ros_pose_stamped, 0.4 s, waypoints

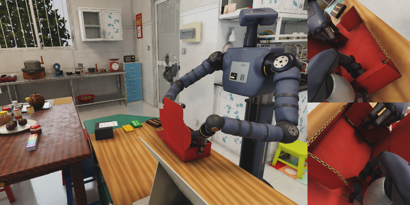R 514 -94 776, 18 -1 -98, 14 99 2, 0, tips 22 38 106, 19 52 109, 6 46 61, -10 43 56, -22 42 50. L 493 108 785, 7 -4 -100, 7 100 -3, 29, tips 14 -26 124, 24 -67 125, 6 -73 125, -10 -42 59, -21 -40 54. Base. Camera 1054 769 1299, -42 -86 -29, -89 45 -3
right_pose: {position: {x: 0.5142, y: -0.0943, z: 0.7756}, orientation: {x: 0.069, y: 0.994, z: 0.002, w: 0.090}}
right_gripper: {position: 0.0000}
right_thumb: {thumb_x: 0.0220, thumb_y: 0.0384, thumb_z: 0.1060}
right_index: {index_x: 0.0189, index_y: 0.0521, index_z: 0.1090}
right_middle: {middle_x: 0.0063, middle_y: 0.0463, middle_z: 0.0610}
right_ring: {ring_x: -0.0101, ring_y: 0.0434, ring_z: 0.0556}
right_little: {little_x: -0.0217, little_y: 0.0420, little_z: 0.0504}
left_pose: {position: {x: 0.4934, y: 0.1085, z: 0.7845}, orientation: {x: 0.033, y: 0.999, z: -0.018, w: 0.034}}
left_gripper: {position: 0.0288}
left_thumb: {thumb_x: 0.0138, thumb_y: -0.0263, thumb_z: 0.1242}
left_index: {index_x: 0.0238, index_y: -0.0670, index_z: 0.1248}
left_middle: {middle_x: 0.0058, middle_y: -0.0731, middle_z: 0.1249}
left_ring: {ring_x: -0.0101, ring_y: -0.0417, ring_z: 0.0594}
left_little: {little_x: -0.0213, little_y: -0.0402, little_z: 0.0540}
base: {forward: 0.0000, left: 0.0000, turn_left: 0.000}

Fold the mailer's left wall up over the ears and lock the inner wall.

right_pose: {position: {x: 0.5103, y: -0.0941, z: 0.7675}, orientation: {x: 0.067, y: 0.994, z: 0.000, w: 0.083}}
right_thumb: {thumb_x: 0.0210, thumb_y: 0.0594, thumb_z: 0.0930}
right_index: {index_x: 0.0246, index_y: 0.0316, index_z: 0.0917}
right_middle: {middle_x: 0.0064, middle_y: 0.0452, middle_z: 0.0628}
right_ring: {ring_x: -0.0104, ring_y: 0.0427, ring_z: 0.0556}
right_little: {little_x: -0.0214, little_y: 0.0415, little_z: 0.0511}
left_pose: {position: {x: 0.4946, y: 0.1108, z: 0.7671}, orientation: {x: 0.034, y: 0.999, z: 0.025, w: 0.035}}
left_gripper: {position: 0.0005}
left_thumb: {thumb_x: 0.0168, thumb_y: -0.0632, thumb_z: 0.1091}
left_index: {index_x: 0.0216, index_y: -0.0493, index_z: 0.1195}
left_middle: {middle_x: 0.0058, middle_y: -0.0578, middle_z: 0.1191}
left_ring: {ring_x: -0.0102, ring_y: -0.0430, ring_z: 0.0570}
left_little: {little_x: -0.0213, little_y: -0.0412, little_z: 0.0519}
